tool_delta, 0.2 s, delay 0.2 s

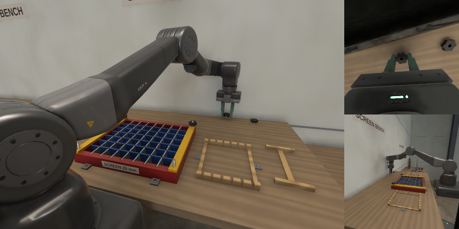R 278 310 797, 3 100 6, 89 1 -46, 31. Base. Camera 345, -1 36 93, 100 2 0

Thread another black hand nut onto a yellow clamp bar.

R473496433501500480469 B500500500
